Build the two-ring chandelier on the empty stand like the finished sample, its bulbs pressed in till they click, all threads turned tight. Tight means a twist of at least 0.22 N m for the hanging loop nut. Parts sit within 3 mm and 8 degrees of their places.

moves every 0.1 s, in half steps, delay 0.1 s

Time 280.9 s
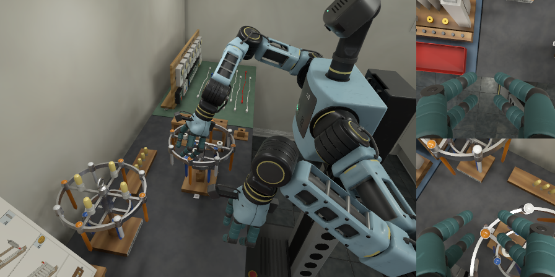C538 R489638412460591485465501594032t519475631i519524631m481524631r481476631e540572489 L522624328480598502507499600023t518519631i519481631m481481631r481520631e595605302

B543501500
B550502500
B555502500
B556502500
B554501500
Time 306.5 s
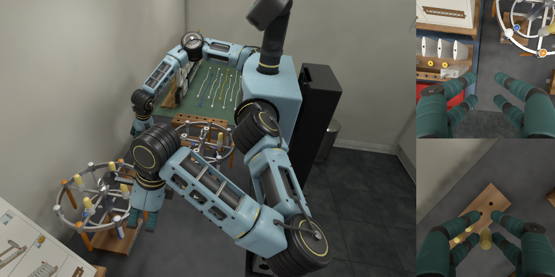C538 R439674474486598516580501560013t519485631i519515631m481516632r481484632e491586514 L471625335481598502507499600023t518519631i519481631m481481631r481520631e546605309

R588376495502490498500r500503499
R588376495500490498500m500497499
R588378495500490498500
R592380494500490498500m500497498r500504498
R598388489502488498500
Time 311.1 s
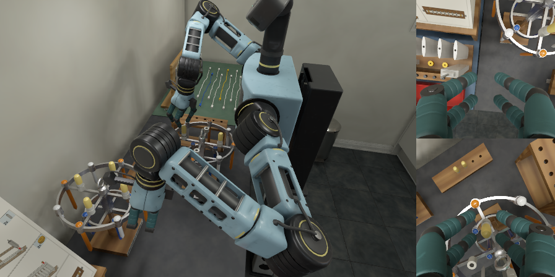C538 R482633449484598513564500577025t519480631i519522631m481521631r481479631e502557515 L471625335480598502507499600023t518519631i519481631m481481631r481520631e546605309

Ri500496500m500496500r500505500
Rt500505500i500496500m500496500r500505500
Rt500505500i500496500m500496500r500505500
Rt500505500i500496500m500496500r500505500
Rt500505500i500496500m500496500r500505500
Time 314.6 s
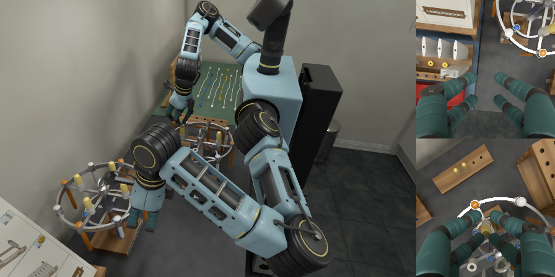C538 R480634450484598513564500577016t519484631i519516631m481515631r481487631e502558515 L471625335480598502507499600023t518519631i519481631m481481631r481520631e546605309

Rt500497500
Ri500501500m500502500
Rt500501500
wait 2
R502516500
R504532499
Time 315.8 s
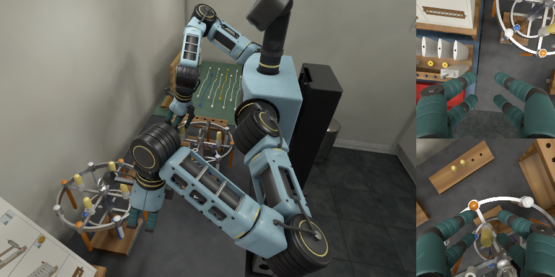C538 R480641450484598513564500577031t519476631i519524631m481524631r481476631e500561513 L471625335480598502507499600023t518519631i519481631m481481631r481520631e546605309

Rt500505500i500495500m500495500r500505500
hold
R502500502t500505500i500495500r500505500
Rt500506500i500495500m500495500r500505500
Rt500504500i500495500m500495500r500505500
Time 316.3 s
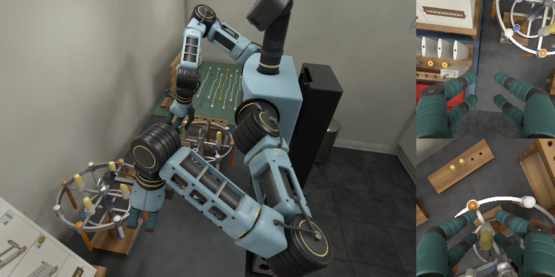C538 R480642450484598513564500577022t519481631i519520631m481519631r481481631e499561513 L471625335480598502507499600023t518519631i519481631m481481631r481520631e546605309

Rt500505498i500493498m500493498r500507498
Rt500513494i500480491m500480491r500520491
R508496501t500500501i500499500m500499500r500501500
R514494498t500496502i500504502m500499501r500500501
R514488498e505486495
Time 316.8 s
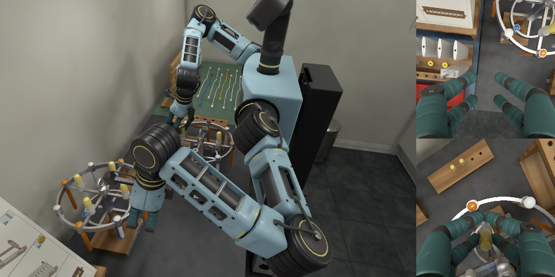C538 R480642450484598513564500577000t519492628i519506627m481515630r481485630e499561513 L471625335480598502507499600023t518519631i519481631m481481631r481520631e546605309

R510486500
R506488501r500502500
hold
Rm500497499r500503499
hold
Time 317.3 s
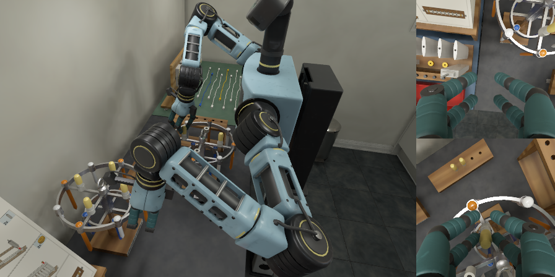C538 R482640449484598513564500577012t519485631i519514631m481516632r481484632e500559513 L471625335480598502507499600023t518519631i519481631m481481631r481520631e546605309

hold
Rm500496499r500503499
hold
R503498504m500496498r500504498
Rm500496498
hold
Rm500495498
Rr500504499
hold
Rr500505499
Rt500494500i500507500m500501498r500498499
Rt500490500i500511500m500506499r500493499
Ri500509500m500508499r500491499
Rm500507500
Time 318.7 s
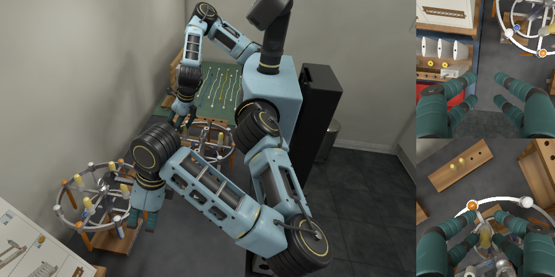C538 R482640449484598513564500577026t519478631i519521631m481519630r481481631e500559513 L471625335480598502507499600023t518519631i519481631m481481631r481520631e546605309

Rm500505501r500496500
Rm500502501
R502494502
R502474502
R496454503t500501500i500499500m500499500
R468448512503504504500i500500501
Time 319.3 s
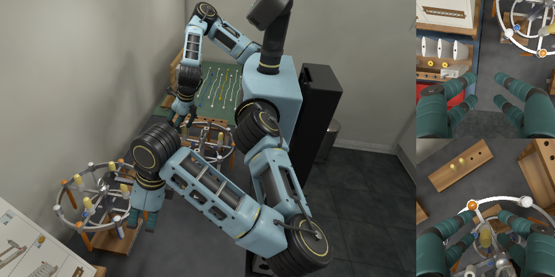C538 R482639449484598513564500577032t519475631i519524631m481524631r481476631e501559513 L471625335480598502507499600023t518519631i519481631m481481631r481520631e546605309

R433458522505510507500i500500501
R398486532508514509500i500501500
R380516535510516510500i500500499
R378548536510516512500
R386576534510516512500
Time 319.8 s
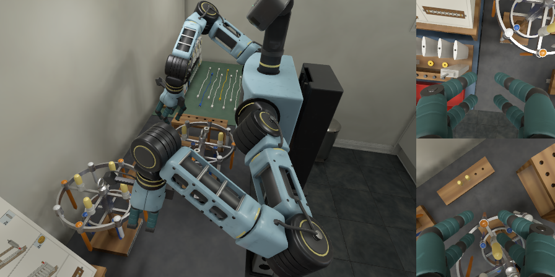C538 R469633453482597517569500573032t519476631i519524631m481524631r481476631e501558514 L471625335480598502507499600023t518519631i519481631m481481631r481520631e546605309

R402600531510514510500
R416616529510512510500
R427626525508512511500e461566454
R433632522508510511500
R434634520508510509500
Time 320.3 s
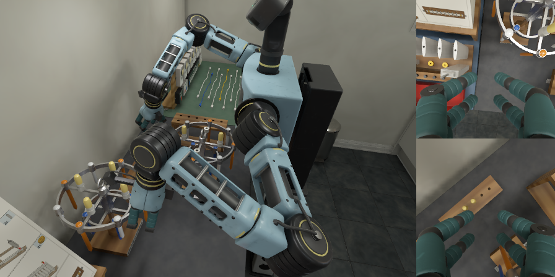C538 R449651459479594526576499565031t519476631i519524631m481524631r481476631e493569507 L471625335480598502507499600023t518519631i519481631m481481631r481520631e546605309

R436634519508510509500
R438630519508510509500
R442622518506508509500
R454600514505506507500e492596465 Le496500501
R468574512503504506500e495580474
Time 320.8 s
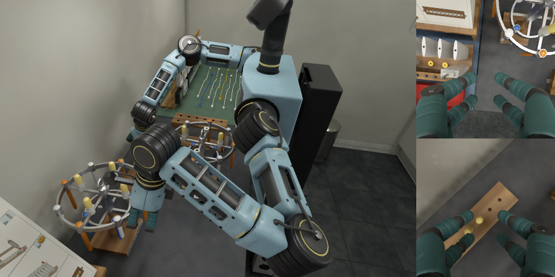C538 R435677463477592532580499560031t519476631i519524631m481524631r481476631e488586497 L471625335480598502507499600023t518519631i519481631m481481631r481520631e546604309

R483546507
hold
hold
hold
hold
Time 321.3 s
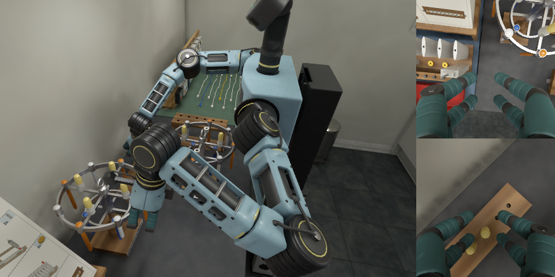C538 R431687464476591534581500558031t519476631i519524631m481524631r481476631e488596494 L471625335480598502507499600023t518519631i519481631m481481631r481520631e546605309

R500518500
R500534500e502536489
R502546500500502502500e504550489
R502548500
R502544502
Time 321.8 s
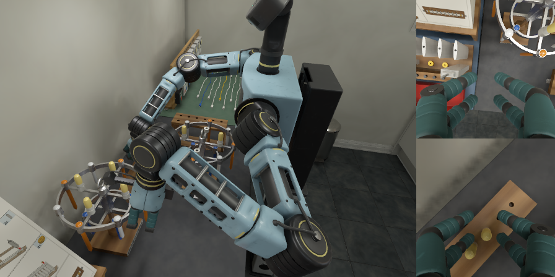C538 R431691464476591534582500558031t519476631i519524631m481524631r481476631e488600493 L471625335480598502507499600023t518519631i519481631m481481631r481520631e546605309

R502538502
R504526501500500500500
hold
R502506502
Rt500505500i500495501m500495500r500505501
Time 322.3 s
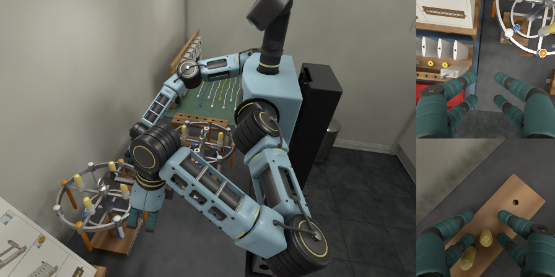C538 R431698464476591535582500557031t519476631i519524631m481524631r481476631e489606491 L471625335480598502507499600023t518519631i519481631m481481631r481520631e546605309

Ri500491501r500510501
R502498502t500505500i500496500m500495500r500506500
Rt500505500i500494500m500495500r500505500
Rt500501500i500498500m500499500
Rt500509497i500485495m500486495r500515495
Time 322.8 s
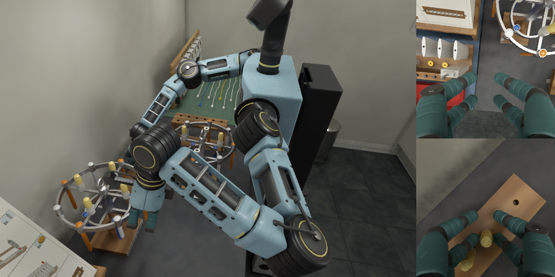C538 R431698464475591535582500557017t519483631i519517631m481518631r481483631e489606491 L471625335480598502507499600023t518519631i519481631m481481631r481520631e546605309

Rt500502500i500498500m500497500r500502500
Rt500508497i500487495m500486495r500513495
R502494502t500513494i500480489m500475488r500525487
R502472502t500497501i500505502m500499500r500499500
R502446502r500499500
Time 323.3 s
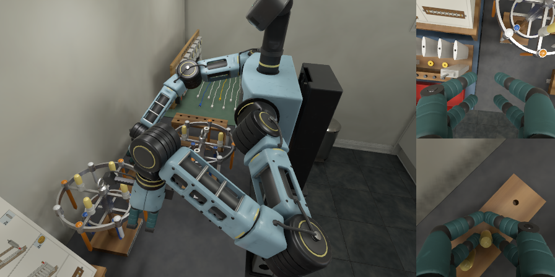C538 R431698464475591535582500557000t519492628i519504627m481515631r481486631e489606491 L471625335480598502507499600023t518519631i519481631m481481631r481520631e546605309

R504418501t500494503
R511400502500502500500m500498500r500501500
R525382502500508500500
R543370501500514500500i500501500r500502500
R557362500500520500500
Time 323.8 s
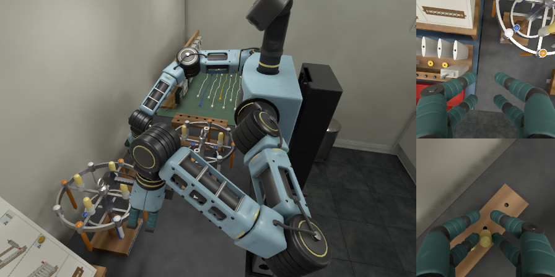C538 R432681464475590535583501556012t519485631i519514631m481516631r481484631e488596497 L471625335481598502507499600023t518519631i519481631m481481631r481520631e546605309

R567358500500522498500m500497500r500503500
R571356502500524498500r500503499
R573356501502526498500m500497499
R581362500502528498500r500504499
R593372500502530498500
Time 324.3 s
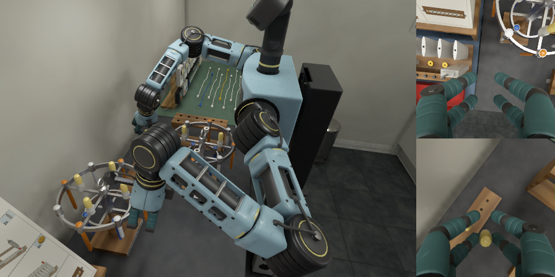C538 R445653463481591538590501543013t519485631i519514631m481515632r481484632e490578505 L471625335481598502507499600023t518519631i519481631m481481631r481520631e546605309

R612394501502534498500r500504499
R630418499502538498500m500496499e526446522
R644446501502542498500m500496498r500504498e524456518
R653470502502544498500e521464515
R658486501500546498500
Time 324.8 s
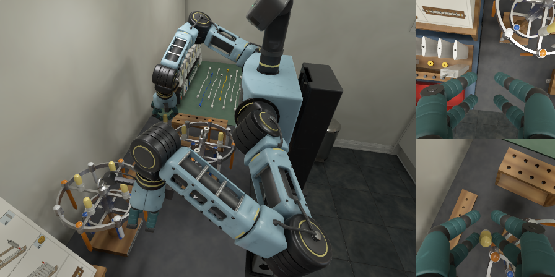C538 R468636463490591541598501521013t519485631i519514631m481515631r481485631e496566511 L471625335481598502507499600023t518519631i519481631m481481631r481520631e546605309

R660496500500546498500
R658498501500546498500r500505499
R651500502501542496500m500495499
R626500502501536496500
R598500501501528496500r500505498
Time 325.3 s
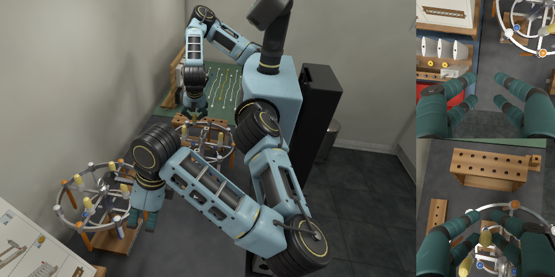C538 R497635463501591542600502493013t519485631i519514631m481516631r481485631e499561513 L471625335481598502507499600023t518519631i519481631m481481631r481520631e546605309

R561500501m500495498
R533500502500510498500
R514500502
hold
Rm500494498
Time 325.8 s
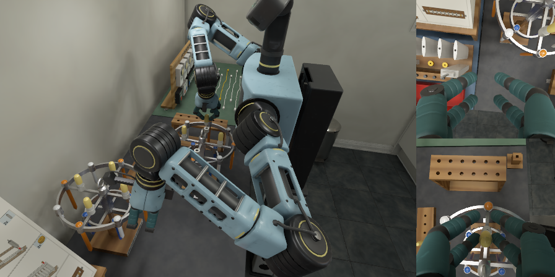C538 R507635463506591542599501483013t519485631i519514631m481515631r481485631e499560512 L471625335481598502507499600023t518519631i519481631m481481631r481520631e546605309

hold
R504502501r500506498
R505510503
R505520503500500498500
R505526503
R505528503
R504520501498500500500m500493498
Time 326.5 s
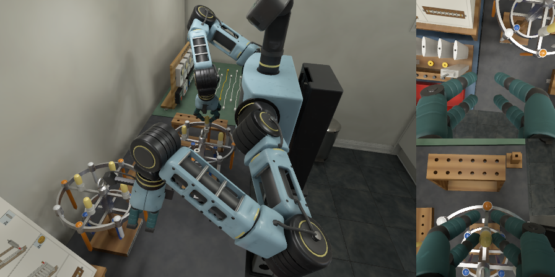C538 R508637463507590542599500483013t519485631i519514631m481515631r481485631e498561512 L471625335480598502507499600023t518519631i519481631m481481631r481520631e546605309

hold
hold
hold
Rr500507498
hold
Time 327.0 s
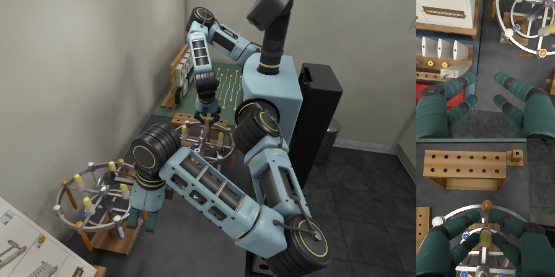C538 R508640463507591541599500483013t519485631i519514631m481515631r481485631e498563512 L471625335480598502507499600023t518519631i519481631m481481631r481520631e546605309

Rt500494500i500506500m500499499r500501499
Rt500490500i500510500m500505499r500495499
Rm500507499r500493499
Rm500507499r500493499
Rm500506500r500494500
Rm500504501
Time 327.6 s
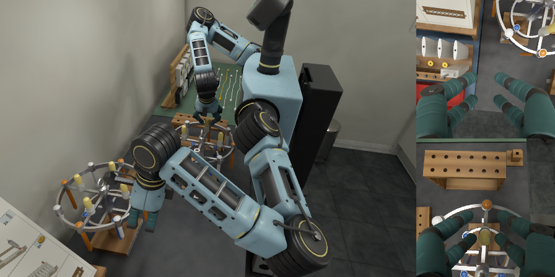C538 R508640463507591541599500483032t519476631i519524631m481522630r481478630e498563512 L471625335480598502507499600023t518519631i519481631m481481631r481520631e546605309

R502498502r500498501
R503484504
R501470504
R501460504
R503458504
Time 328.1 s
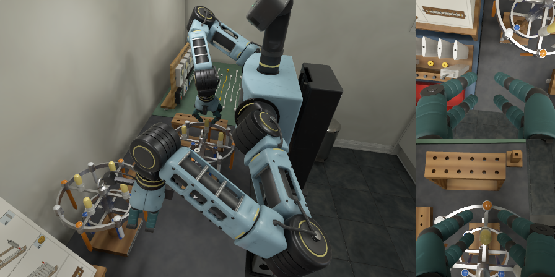C538 R508637463507591541599500483032t519475631i519524631m481525631r481475631e498562512 L471625335480598502507499600023t518519631i519481631m481481631r481520631e546605309

R502470502502500500500
R502482502
hold
Rt500505500i500495500m500495500r500505500
hold
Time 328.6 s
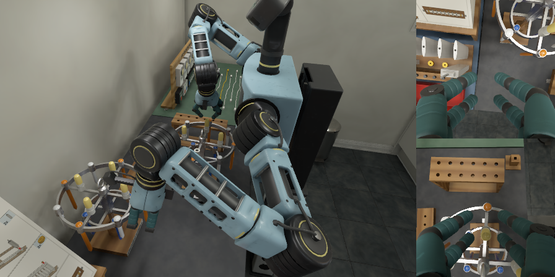C538 R508632463507590542599500483032t519476631i519524631m481525631r481475631e500560513 L471625335480598502507499600023t518519631i519481631m481481631r481520631e546605309

Rt500505500i500495500m500495500r500505500
Rt500505500i500495500m500495500r500505500
Rt500505500i500495500m500495500r500505500
Rt500505500i500495500m500495500r500505500
Rt500505500i500495500m500495500r500505500
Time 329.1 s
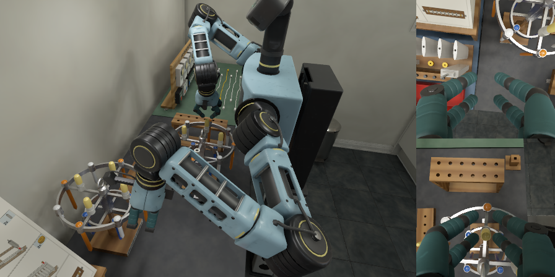C538 R508632463507590542599500483016t519484631i519517631m481517631r481483631e500560513 L471625335480598502507499600023t518519631i519481631m481481631r481520631e546605309

Rt500505500i500495500m500495500r500505500
Rt500505500i500495500m500495500r500505500
Rt500505500i500495500m500495500r500505500
Rt500505500i500495500m500495500r500505500
Rt500505500i500495500m500495500r500505500
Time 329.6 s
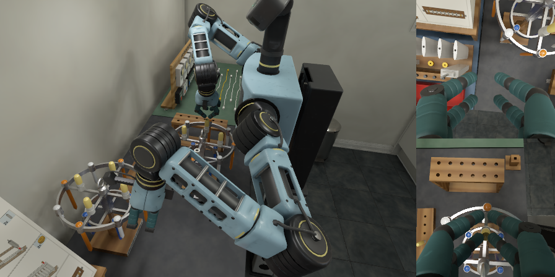C538 R508632463507590542599500483001t519492631i519510631m481510631r481490631e500560513 L471625335480598502507499600023t518519631i519481631m481481631r481520631e546605309

Ri500495500m500495500r500505500
Rt500509496i500486494m500487494r500513494
Rt500515492i500479488m500480489r500520489
Rt500508497i500489495m500490496r500510496
Rt500504498i500495497m500496498r500504498
Rt500503499
Rr500504498
Rm500496498
R503506506t500503498i500495498r500504498
R504514510498500500500
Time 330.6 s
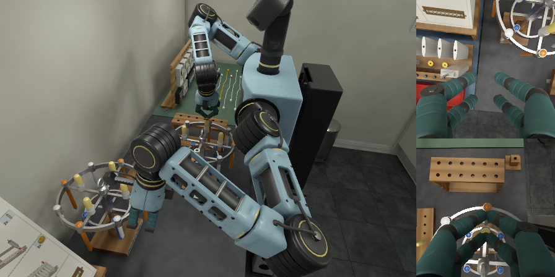C538 R508632463507590542599500483000t519495631i519507631m481506631r481494631e500560513 L471625335480598502507499600023t518519631i519481631m481481631r481520631e546605309

R505518515
R505520517t500502499
R505520515
R504524510
R501526506
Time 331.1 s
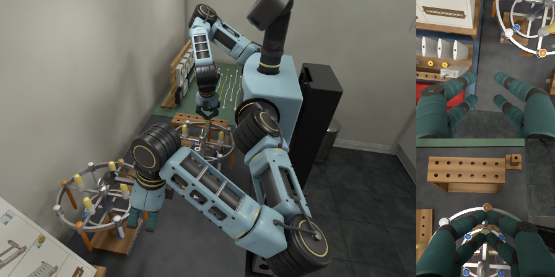C538 R508635466507591541599500483000t519494631i519507631m481507631r481493631e500561515 L471625335480598502507499600023t518519631i519481631m481481631r481520631e546605309

R501530504m500495498
R501528504i500496498
R500524502r500506499
R498500500500500500500m500494499r500506499
Rt500500499i500498499m500495500r500504500
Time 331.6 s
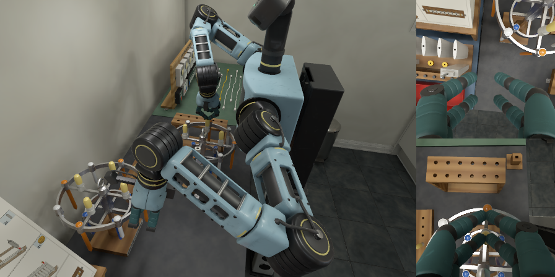C538 R509636467507591540599500483000t519494631i519507631m481508630r481493630e500561516 L472625336480598502507499600023t518519631i519481631m481481631r481520631e546605309

Rt500497500i500501500m500498501r500501501
Rt500495500i500503500m500500501r500499500
Ri500503500r500499500
R503504504t500498500i500502500
R503502504r500499501
